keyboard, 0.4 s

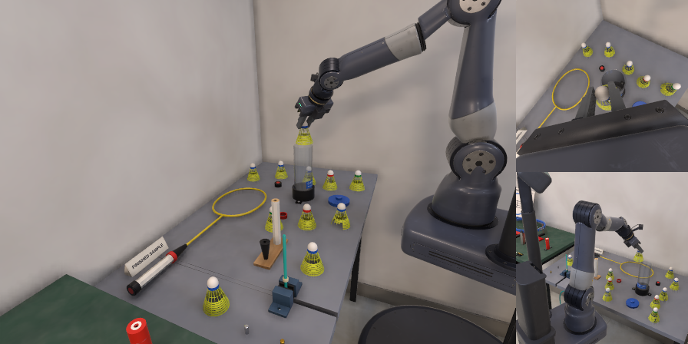R 149 217 991, -26 76 59, 91 0 41, 25. Base. Camera 526, -2 36 93, 100 6 0

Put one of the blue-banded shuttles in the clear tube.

> d2 f1 w22 x6
